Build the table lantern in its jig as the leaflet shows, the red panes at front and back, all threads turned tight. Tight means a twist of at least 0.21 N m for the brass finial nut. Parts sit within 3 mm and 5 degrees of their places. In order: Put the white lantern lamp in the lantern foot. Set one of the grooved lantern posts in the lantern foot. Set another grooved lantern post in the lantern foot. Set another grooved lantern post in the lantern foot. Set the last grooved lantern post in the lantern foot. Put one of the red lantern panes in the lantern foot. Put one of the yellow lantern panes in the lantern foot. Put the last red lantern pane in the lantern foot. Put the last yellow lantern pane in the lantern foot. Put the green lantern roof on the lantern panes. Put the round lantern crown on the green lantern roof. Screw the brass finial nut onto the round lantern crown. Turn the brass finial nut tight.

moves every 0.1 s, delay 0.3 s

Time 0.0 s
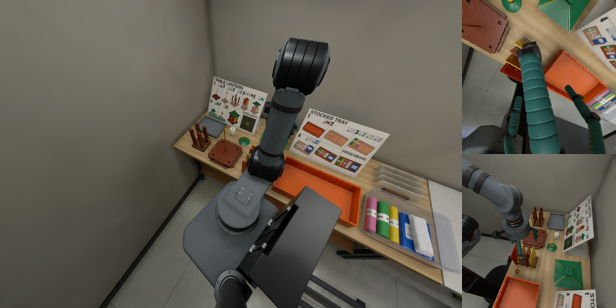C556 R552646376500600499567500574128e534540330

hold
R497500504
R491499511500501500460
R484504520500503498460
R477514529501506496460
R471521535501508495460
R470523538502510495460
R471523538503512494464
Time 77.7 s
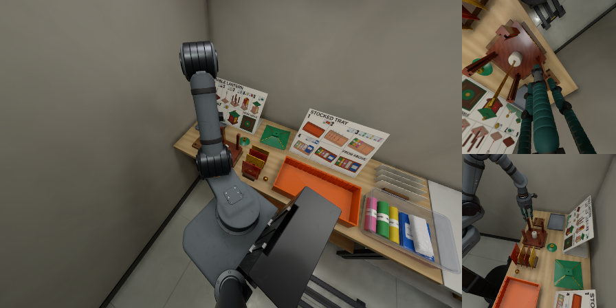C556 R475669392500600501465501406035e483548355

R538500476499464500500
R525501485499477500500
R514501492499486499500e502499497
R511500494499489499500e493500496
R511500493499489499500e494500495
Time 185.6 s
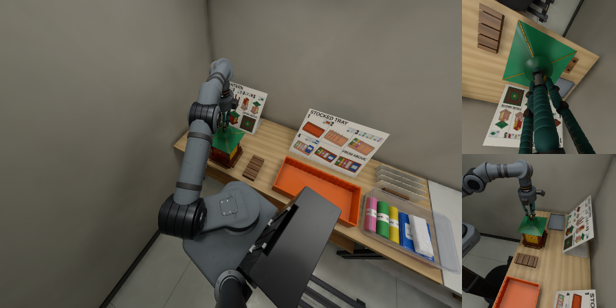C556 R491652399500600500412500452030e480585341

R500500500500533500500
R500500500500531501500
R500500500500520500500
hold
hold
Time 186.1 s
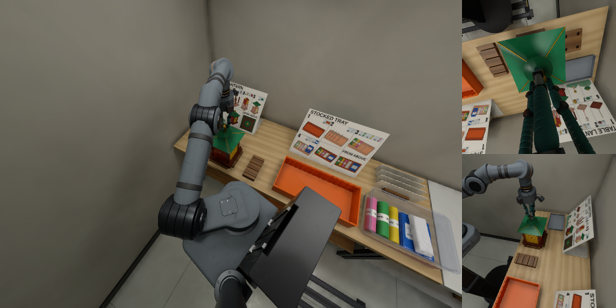C556 R491652398500600500401500512029e480587341

hold
R500500500500501500517
hold
hold
hold
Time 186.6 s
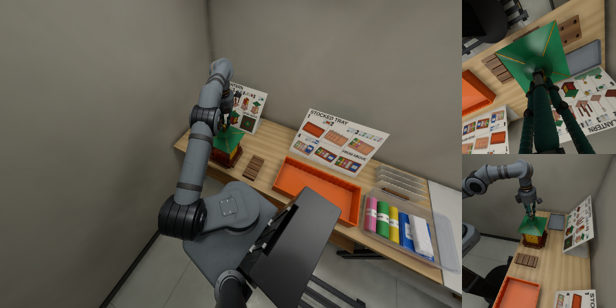C556 R491652399500600500403500523029e480587341

hold
hold
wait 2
R500491500
R500481500500500500534
R500470500e499485504
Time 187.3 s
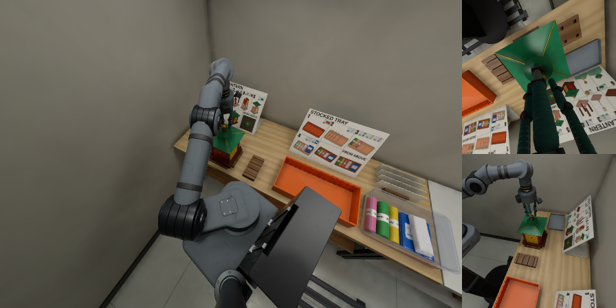C556 R491652399500600500403500524046e480587341

R500464500
R500461500
R500464500
R500472500
R500482500
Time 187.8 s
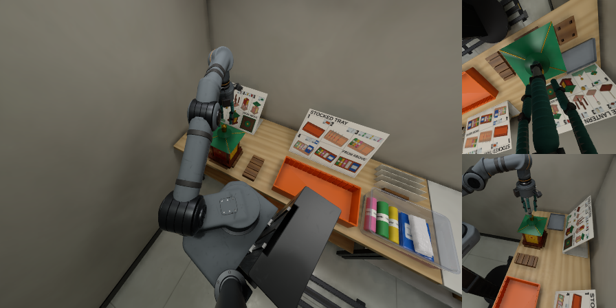C556 R491639399500600500403500524066e479578343

R500491500
hold
hold
hold
hold
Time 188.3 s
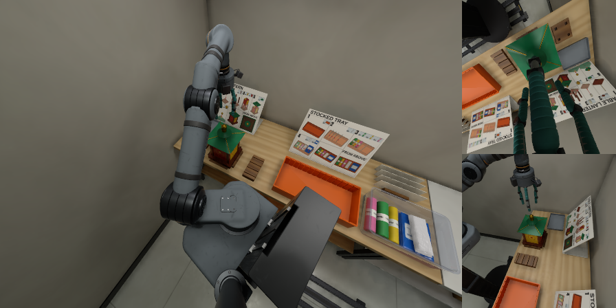C556 R491628399500600500403500523080e479572344

hold
hold
hold
hold
hold
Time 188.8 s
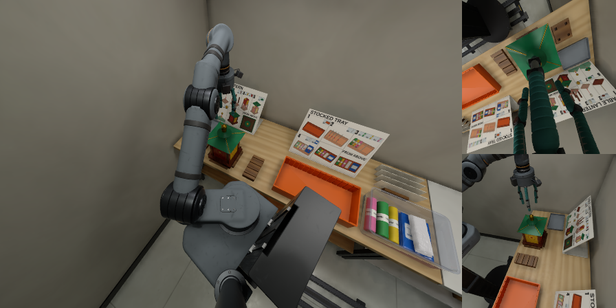C556 R491628399500600500403500524080e479572344

hold
hold
hold
hold
hold
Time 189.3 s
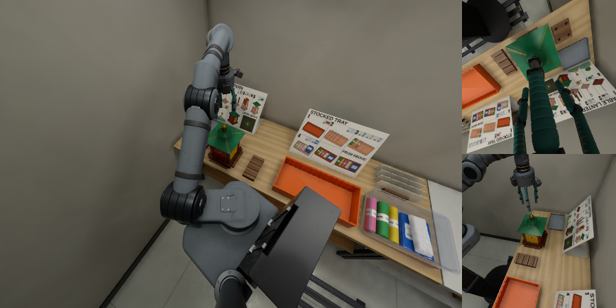C556 R491628399500600500403500524080e479572344

done
